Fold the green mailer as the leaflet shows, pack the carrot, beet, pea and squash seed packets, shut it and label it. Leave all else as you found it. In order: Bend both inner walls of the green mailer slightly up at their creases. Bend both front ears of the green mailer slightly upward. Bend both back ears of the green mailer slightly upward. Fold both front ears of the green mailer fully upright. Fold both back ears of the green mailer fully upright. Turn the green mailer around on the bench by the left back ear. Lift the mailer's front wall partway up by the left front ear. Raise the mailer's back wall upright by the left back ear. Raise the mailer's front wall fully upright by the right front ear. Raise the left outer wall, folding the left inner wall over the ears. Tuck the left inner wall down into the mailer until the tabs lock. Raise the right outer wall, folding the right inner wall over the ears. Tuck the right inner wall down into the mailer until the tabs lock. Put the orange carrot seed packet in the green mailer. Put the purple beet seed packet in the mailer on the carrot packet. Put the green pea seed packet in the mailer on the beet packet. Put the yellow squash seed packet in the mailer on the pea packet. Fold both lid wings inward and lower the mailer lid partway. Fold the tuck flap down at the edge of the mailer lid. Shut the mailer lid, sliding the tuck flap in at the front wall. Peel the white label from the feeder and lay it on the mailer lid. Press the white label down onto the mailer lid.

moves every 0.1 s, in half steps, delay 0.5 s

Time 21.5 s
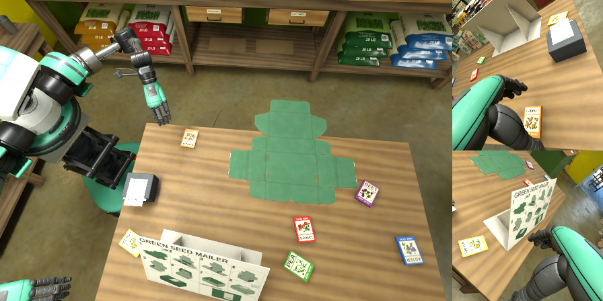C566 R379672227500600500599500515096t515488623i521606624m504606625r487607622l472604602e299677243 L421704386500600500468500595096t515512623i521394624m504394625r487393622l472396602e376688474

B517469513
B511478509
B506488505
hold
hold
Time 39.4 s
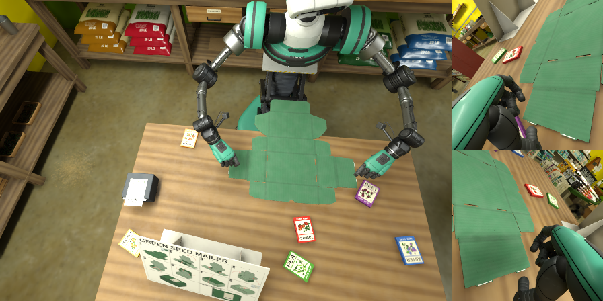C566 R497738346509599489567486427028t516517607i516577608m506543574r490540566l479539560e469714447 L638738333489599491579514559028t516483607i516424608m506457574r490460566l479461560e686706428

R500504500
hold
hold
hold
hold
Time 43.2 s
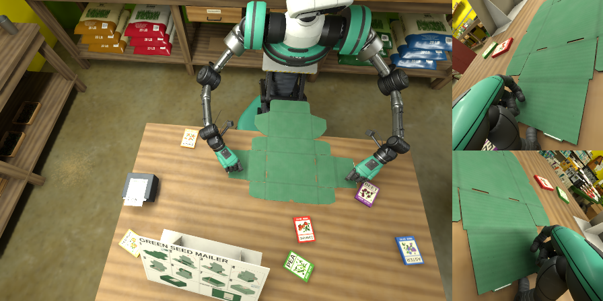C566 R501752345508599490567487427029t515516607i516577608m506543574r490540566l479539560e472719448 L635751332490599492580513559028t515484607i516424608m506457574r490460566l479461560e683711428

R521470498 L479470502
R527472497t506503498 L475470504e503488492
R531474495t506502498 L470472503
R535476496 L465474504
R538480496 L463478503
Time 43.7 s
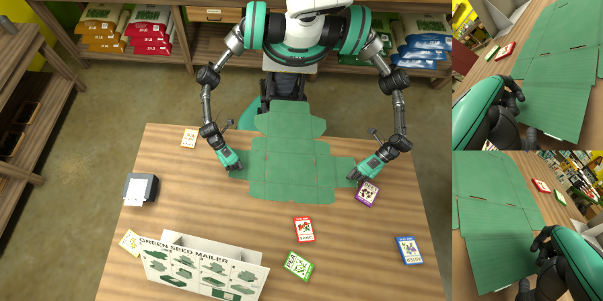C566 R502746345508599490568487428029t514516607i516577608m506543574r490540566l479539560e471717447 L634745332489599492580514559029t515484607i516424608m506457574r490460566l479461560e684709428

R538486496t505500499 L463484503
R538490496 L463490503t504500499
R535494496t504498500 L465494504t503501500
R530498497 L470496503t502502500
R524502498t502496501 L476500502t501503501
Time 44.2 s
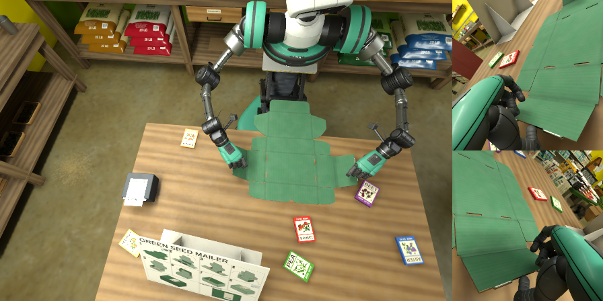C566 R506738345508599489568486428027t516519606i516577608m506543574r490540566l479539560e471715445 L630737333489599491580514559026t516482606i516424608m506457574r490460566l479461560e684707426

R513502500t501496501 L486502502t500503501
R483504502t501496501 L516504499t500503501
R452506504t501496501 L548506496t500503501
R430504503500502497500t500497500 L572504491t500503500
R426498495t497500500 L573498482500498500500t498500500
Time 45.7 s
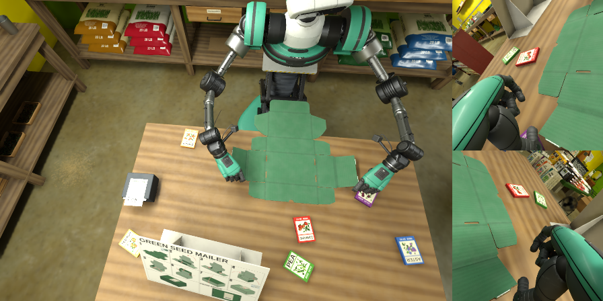C566 R504733325509599489559486420028t516517607i516577608m506543574r490540566l479539560e480709429 L628732314490599492573513567028t517483607i516424608m506457574r490460566l479461560e671704412

hold
hold
L500500500
hold
R499500502
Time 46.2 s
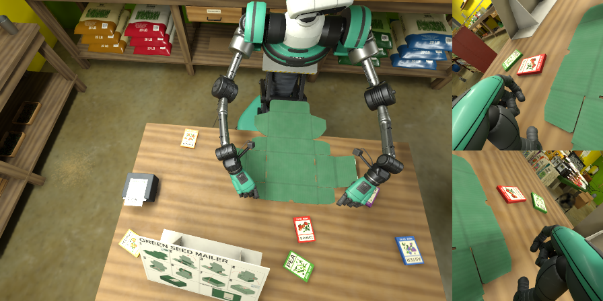C566 R518737312508599489556487419028t516517607i516577608m506543574r490540566l479539560e493705418 L613736303490599491571514569028t517483607i516424608m506457574r490460566l479461560e657703403

hold
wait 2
R503528500500496500500 L496528499500504500500
R506554499500492500500 L491556496500508500500
R506568499500490500500 L488570496502508501500
R504560498500492500500 L492564497500506500500
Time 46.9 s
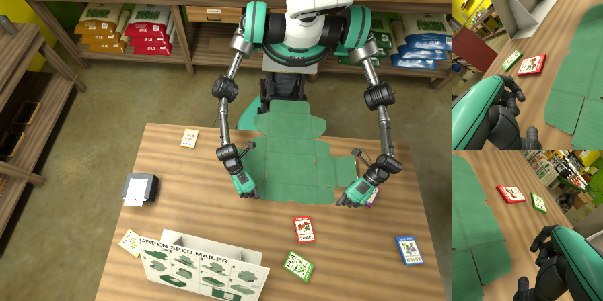C566 R518737312508599489556486419028t516517607i516577608m506543574r490540566l479539560e493705418 L612736303490599490571514569028t517483607i516424608m506457574r490460566l479461560e657703403

R503548500 L496550499
R502532501 L497532500
R499516502 L500518500
R500514500500498500500
R500512497 Lt500501500
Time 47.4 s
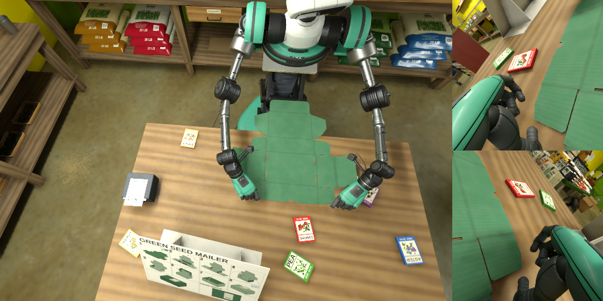C566 R519750312509599489561486422028t516517607i516577608m506543574r490540566l479539560e496707418 L611749302490599491574514566028t517483607i516424608m506457574r490460566l479461560e652706402

Rt501498500
R501512498 L500516500
R504510498 L496512499
R510508497t501497501 L490510500
R512508497 L487508500t501501501
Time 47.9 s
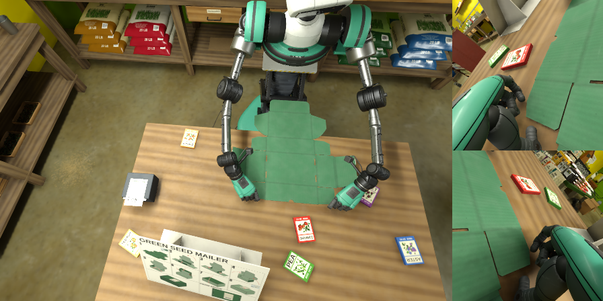C566 R519752312508599489562486423027t516518606i516577608m506543574r490540566l479539560e498707417 L610751303490599490574514566027t516482606i516424608m506457574r490460566l479461560e650706402

R514508498 L487508500
R511508498t502499500 L490508500
R510508500 L490508500t503501500
Rt503500500
L494508501
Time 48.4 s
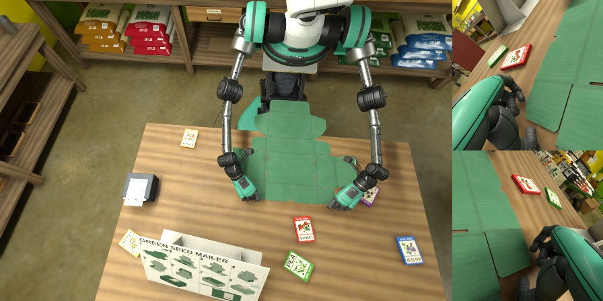C566 R520752312508599489562486423028t515517607i516577608m506543574r490540566l479539560e498707417 L609751303490599491574513566027t515483606i516424608m506457574r490460566l479461560e650706402

Lt503501500
R503508500t503500500
Rt503501500 Lt504501500
R506508499 L494508501
R508508499 L492508501
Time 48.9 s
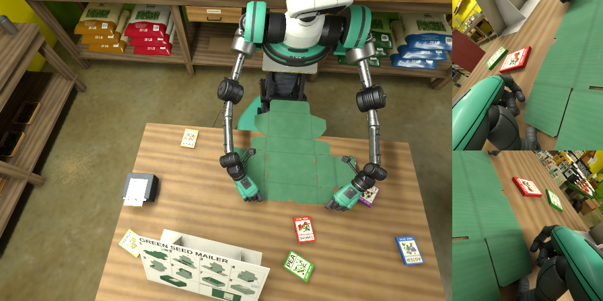C566 R522752312508599489562486423029t515516607i516577608m506543574r490540566l479539560e499707417 L608751303490599491574514565028t515483607i516424608m506457574r490460566l479461560e649706402

hold
Rt504501499 Lt505500500
hold
Lt506500500
hold
R508504499 L494502501t507499500
R508498499t504502499 L493498502t507499499
R508490499 L492490501
R510480500 L489480502
R513472500t505502499 L486470502e507488498
R516468499t505502498 L483468502t505498499e505488496
R521466498 L480468503e502492494
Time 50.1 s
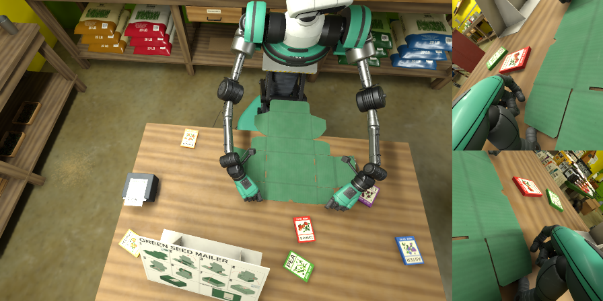C566 R522752312508599489562487423029t515516607i516577608m506543574r490540566l479539560e499707417 L608751303490599491575514565028t515484607i516424608m506457574r490460566l479461560e649706402

R527468497 L476470502e499494494
R531470495 L469470502t505498499
R535472496 L463470503
R541476495t505501499e504492495 L460474503t505497498
R535484496 L466482502t504498499
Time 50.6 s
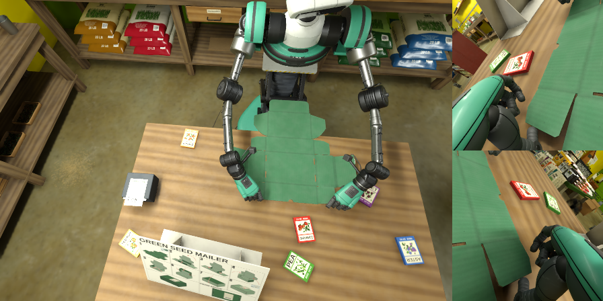C566 R522747312508599489562486423029t515516607i516577608m506543574r490540566l479539560e498706417 L607746303490599491575514565029t516484607i516424608m506457574r490460566l479461560e651705402

R501494498 L496494499
R469500505t503498500 L533502499t501501500
R455496521t500498500 L552498511500502500500t499502500
R459488545498498499500t496498501 L549486534499504502500t497502501
R479486572500492500500 L534482565499506502500t496502501
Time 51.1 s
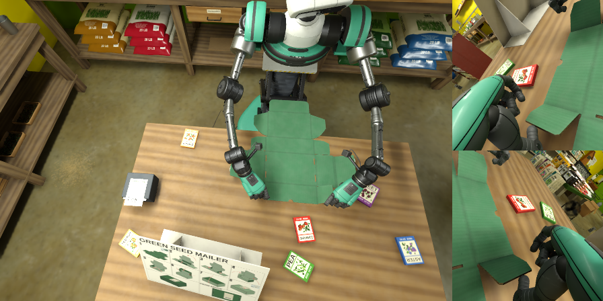C566 R529737311508599489563486423026t518519606i516577608m506543574r490540566l479539560e498703415 L600736303490599491575514565026t519481606i516424608m506457574r490460566l479461560e650702400

R499484592500490500500 L518484590502508501500
R509490602502492501500 L511490603502508501500
R509498606t499500500 L511498606502506501500e578514566
R509506606503498500500 L513504604e576504569
R507510605501498498500 L514508605
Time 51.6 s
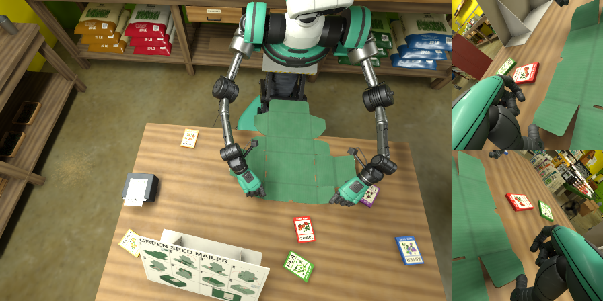C566 R522736315509599489563486423027t519518606i516577608m506543574r490540566l479539560e492706419 L608735306490599491575514564027t519482606i516424608m506457574r490460566l479461560e657704403

R505512604 L515510604
R505512601 L515510601
R506510589 L512508588
R505508571 L509508572
R502504541 L506506539
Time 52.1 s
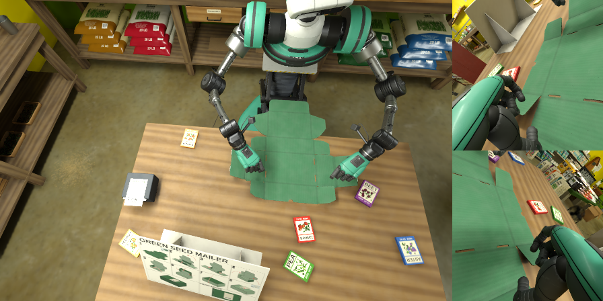C566 R523735344509599489567486427028t516517607i516577608m506543574r490540566l479539560e474717443 L612734335489599491579514560028t516483607i516424608m506457574r490460566l479461560e681709424

L502502514
R500502500 L500500500
hold
hold
hold
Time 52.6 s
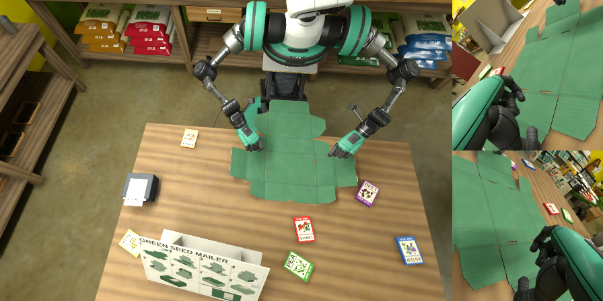C566 R524737367509599489567486427028t516517607i516577608m506543574r490540566l479539560e466718460 L615736357489599491579514560028t516483607i516424608m506457574r490460566l479461560e694703438

R498524503 L499524504
R496546505 L498548509500502500500
R498556506 L498558509
R499548504 L498552506
R499540504 L499542504
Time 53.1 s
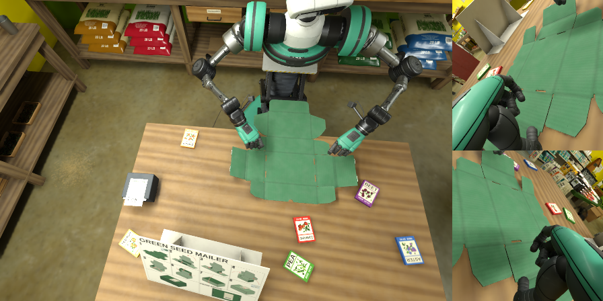C566 R524737367509599489567486427028t516517607i516577608m506543574r490540566l479539560e466718460 L615736358489599492579514560028t516483607i516424608m506457574r490460566l479461560e694702438

R499528502 L500530503
R500516500 L499518502
hold
R500500500500498500500 L500500500
hold
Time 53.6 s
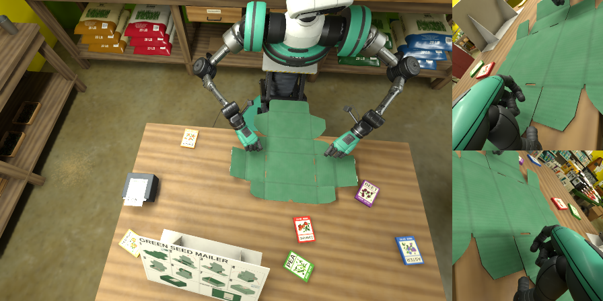C566 R524749368510599490567486427028t516517607i516577608m506543574r490540566l479539560e466720464 L614748359489599492579514559028t516483607i516424608m506457574r490460566l479461560e693706441

hold
R500502500 L500502500
R500504500 L500504500
hold
hold
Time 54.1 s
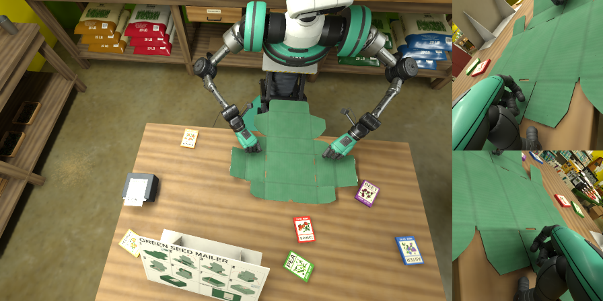C566 R524752368510599490567486427028t516517607i516577608m506543574r490540566l479539560e467721465 L614751359489599492579514559028t516483607i516424608m506457574r490460566l479461560e693706441

R506504499 L494504501
R511504498 L489506502
R513504500 L487504500
R511504498 L489504502
R510504500t502499500 L490504500
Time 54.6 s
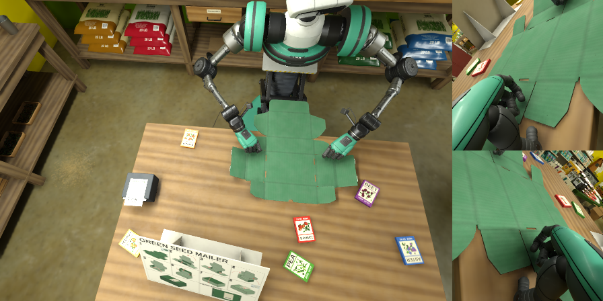C566 R524752368509599490567486428028t516517607i516577608m506543574r490540566l479539560e467721464 L614751359489599492579514559028t516483607i516424608m506457574r490460566l479461560e693707441

R508504499 L492504501
hold
hold
Lt502500499
Rt502500500
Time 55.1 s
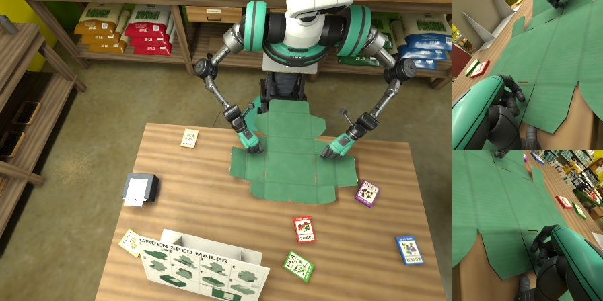C566 R526752368509599490567486428028t515517607i516577608m506543574r490540566l479539560e468722463 L612751359489599492579514559028t515483607i516424608m506457574r490460566l479461560e692708440

R504504501
L494504501
R507504500 L492502501t503500500
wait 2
Lt504499499
Rt504502499
hold
R506500502 L493498502t505499499
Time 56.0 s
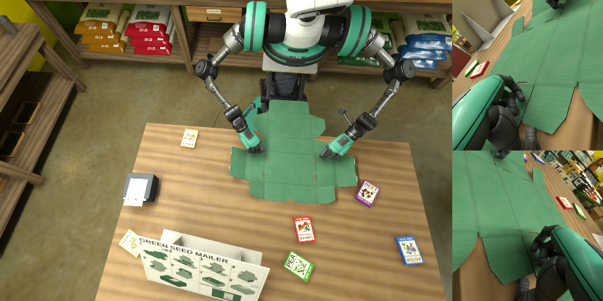C566 R527752368509599490568486428029t515516607i516577608m506543574r490540566l479539560e468722463 L612751359490599492580513559028t515484607i516424608m506457574r490460566l479461560e691708440

R507494500 L493492502
R507486500t504502499 L492484501t505498499
R509478502 L490478503
R512474501 L488474503
R514470501 L486472502
R518468499 L482470501
R523468499t505503498 L478468503t506498498
R528470499 L472468504
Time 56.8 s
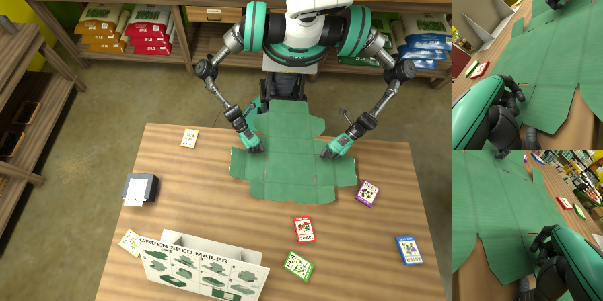C566 R527750368509599490568486428029t515516607i516577608m506543574r490540566l479539560e468721462 L611750359489599492580513559028t515484607i516424608m506457574r490460566l479461560e692708439

R532472497 L468472503
R537476497t505501499 L464476505t504499499
R532482497 L468482503
R503492500t504499500 L497490500t502501500
R469496502500502500500t501501501i500497500 L534496495t500499501i500503500
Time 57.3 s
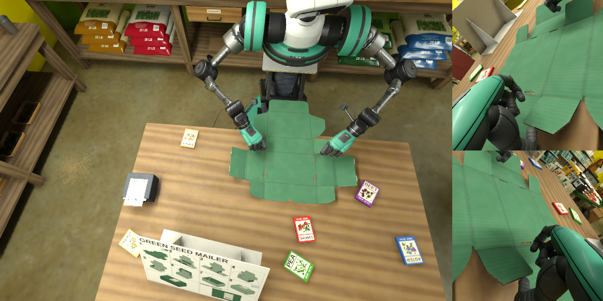C566 R529743368509599489568486428028t515517607i516577608m506543574r490540566l479539560e468720460 L609742360489599491580514559028t516483607i516424608m506457574r490460566l479461560e691707438

R446494492501510498500t498503501i501495500 L552494484502492501500t497497501i500505500
R445490477505518494500t497504501 L549492467506484505500
R456488445510532490500i501495500 L531490438511468508500t498497500i500505500
R468486416514546485500i500496500 L514486411516454512500i500504500
R475484402515554484500t499501500 L503484398520446513500
